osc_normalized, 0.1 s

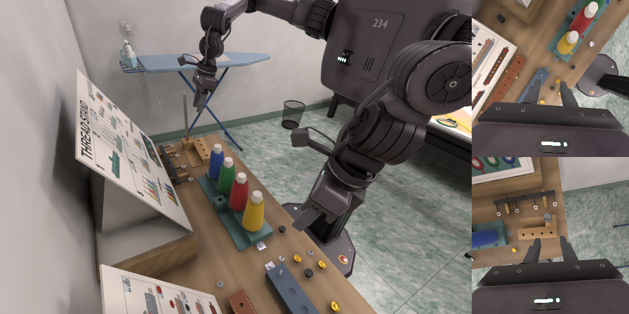R 497 -316 179, 25 -2 -97, -7 -100 0, 39. L 499 257 202, 13 -22 -97, -86 -50 0, 39. Base. Camera 766 429 539, -42 -69 -60, -88 48 7

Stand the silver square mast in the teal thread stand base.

[0.006, -0.006, 0.003, 0.000, 0.000, 0.000, 0.29, -0.002, -0.001, 0.001, 0.000, 0.000, 0.000, 0.29, 0.000, 0.000, 0.000]
